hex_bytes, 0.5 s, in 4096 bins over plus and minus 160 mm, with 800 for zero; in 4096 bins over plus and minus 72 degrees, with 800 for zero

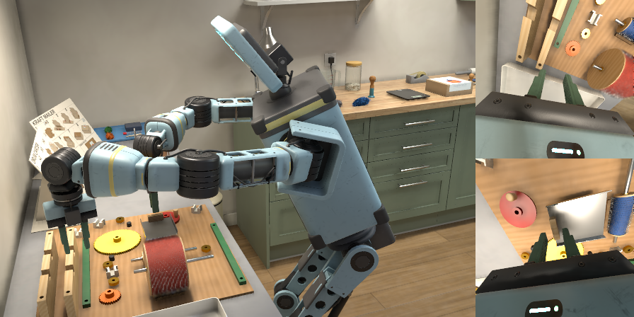R -295 685 1375, 0 100 0, 32 0 -95, 30. L -411 592 988, 0 100 0, 89 0 46, 36. Base. Camera 1620, -1 36 93, 100 4 0

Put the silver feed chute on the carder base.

7FE800879800800800B97800800800800800800AD5800800800
